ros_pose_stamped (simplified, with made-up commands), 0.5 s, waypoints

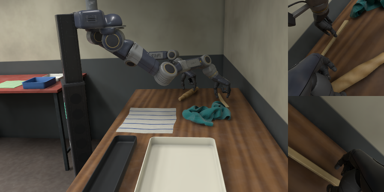R 694 -256 886, 0 0 -100, 90 -44 0, 26, tips 15 19 124, 15 76 125, 6 43 74, -10 40 66, -21 39 60. L 592 -51 903, 0 0 -100, -60 80 0, 36, tips 15 -11 125, 15 -82 125, 6 -44 74, -10 -40 66, -21 -39 60. Base. Camera -253 -1486 1351, 34 90 -28, 93 -36 -6
right_pose: {position: {x: 0.6935, y: -0.2562, z: 0.8864}, orientation: {x: -0.849, y: -0.528, z: 0.000, w: 0.001}}
right_gripper: {position: 0.0259}
right_thumb: {thumb_x: 0.0151, thumb_y: 0.0186, thumb_z: 0.1242}
right_index: {index_x: 0.0151, index_y: 0.0756, index_z: 0.1252}
right_middle: {middle_x: 0.0065, middle_y: 0.0435, middle_z: 0.0742}
right_ring: {ring_x: -0.0099, ring_y: 0.0400, ring_z: 0.0664}
right_little: {little_x: -0.0210, little_y: 0.0387, little_z: 0.0595}
left_pose: {position: {x: 0.5917, y: -0.0509, z: 0.9029}, orientation: {x: 0.313, y: -0.950, z: 0.000, w: 0.000}}
left_gripper: {position: 0.0363}
left_thumb: {thumb_x: 0.0151, thumb_y: -0.0115, thumb_z: 0.1246}
left_index: {index_x: 0.0152, index_y: -0.0819, index_z: 0.1255}
left_middle: {middle_x: 0.0062, middle_y: -0.0436, middle_z: 0.0740}
left_ring: {ring_x: -0.0099, ring_y: -0.0401, ring_z: 0.0661}
left_little: {little_x: -0.0209, little_y: -0.0389, little_z: 0.0597}
base: {forward: 0.0000, left: 0.0000, turn_left: 0.000}

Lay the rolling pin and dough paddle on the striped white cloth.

right_pose: {position: {x: 0.6941, y: -0.2559, z: 0.8643}, orientation: {x: -0.853, y: -0.521, z: 0.002, w: -0.002}}
right_gripper: {position: 0.0189}
right_thumb: {thumb_x: 0.0151, thumb_y: 0.0246, thumb_z: 0.1242}
right_index: {index_x: 0.0151, index_y: 0.0716, index_z: 0.1252}
right_middle: {middle_x: 0.0056, middle_y: 0.0435, middle_z: 0.0741}
right_ring: {ring_x: -0.0092, ring_y: 0.0400, ring_z: 0.0662}
right_little: {little_x: -0.0207, little_y: 0.0387, little_z: 0.0595}
left_pose: {position: {x: 0.5925, y: -0.0481, z: 0.8725}, orientation: {x: 0.313, y: -0.950, z: 0.000, w: 0.000}}
left_gripper: {position: 0.0297}
left_thumb: {thumb_x: 0.0151, thumb_y: -0.0165, thumb_z: 0.1246}
left_index: {index_x: 0.0152, index_y: -0.0769, index_z: 0.1255}
left_middle: {middle_x: 0.0062, middle_y: -0.0436, middle_z: 0.0741}
left_ring: {ring_x: -0.0100, ring_y: -0.0409, ring_z: 0.0656}
left_little: {little_x: -0.0213, little_y: -0.0388, little_z: 0.0590}
base: {forward: -0.0001, left: 0.0002, turn_left: 0.000}
